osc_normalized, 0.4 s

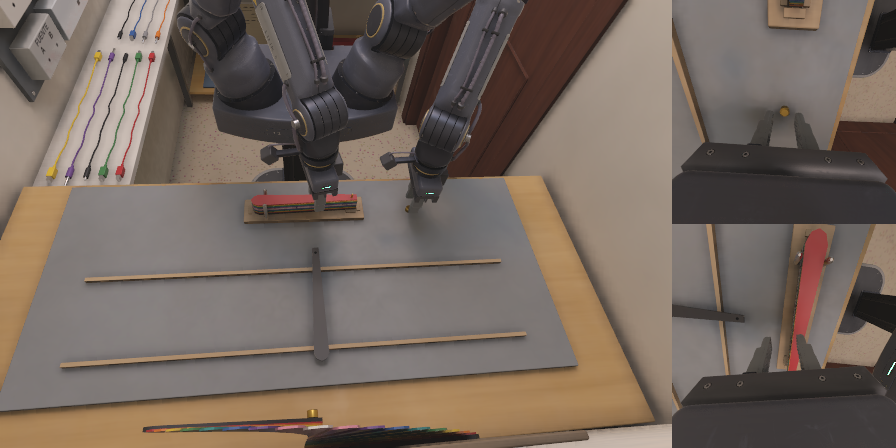R 408 7 921, 0 0 -100, -98 -21 0, 35. L 390 228 870, 0 0 -100, -100 5 0, 30. Base. Camera 857 -36 1552, -52 10 -85, 8 99 7

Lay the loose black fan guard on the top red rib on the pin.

[0.335, -0.005, 0.007, -0.001, 0.004, 0.662, 0.36, 0.000, 0.000, 0.000, 0.000, 0.000, 0.000, 0.45, 0.000, 0.000, 0.000]
